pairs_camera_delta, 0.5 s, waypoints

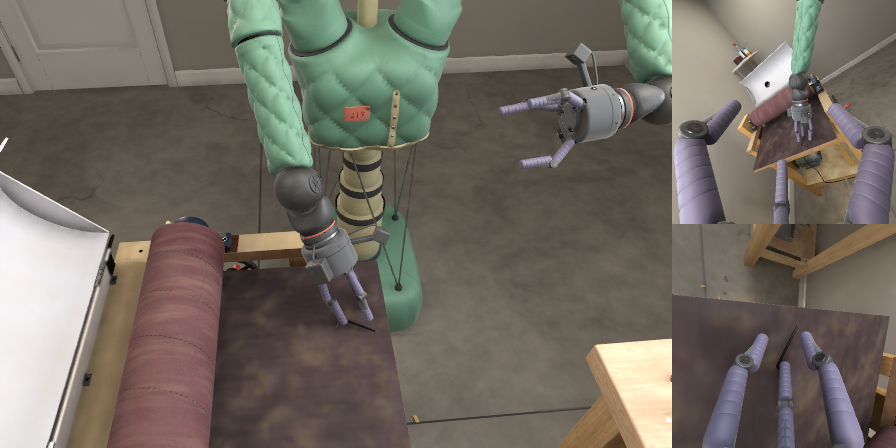R 36 152 890, 40 86 32, 58 3 -81, 45. L 274 -148 777, -98 19 -8, -17 -59 79, 102. Camera 1674, 0 -68 -73

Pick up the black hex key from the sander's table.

R: position x=-6 y=-37 z=-23 rotation rx=+1.2 ry=-1.1 rz=-1.0 grip=+1 | L: position x=-1 y=+1 z=+0 rotation rx=+0.0 ry=+0.0 rz=-0.1
